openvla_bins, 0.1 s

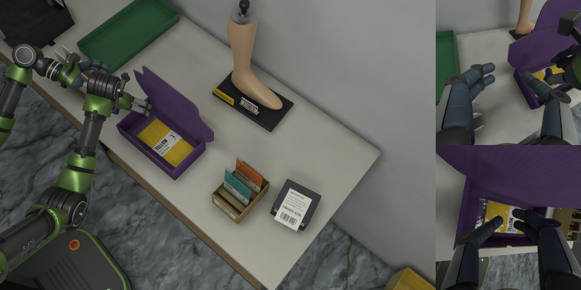R -243 -111 1312, 56 25 79, 79 10 -60, 16, tips 0 -17 146, 12 15 146, -12 16 146. L -365 -223 1306, 81 -6 59, 37 83 -42, 44, tips 0 31 145, 12 -30 147, -12 -30 147. Base. Camera 1267, 0 -44 -90

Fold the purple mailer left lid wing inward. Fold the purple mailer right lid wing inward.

144 138 119 143 116 121 31 128 128 128 128 128 128 128 128 128 134 129 129 128 129 131 90 128 128 128 128 128 128 128 128 128 128 128 128
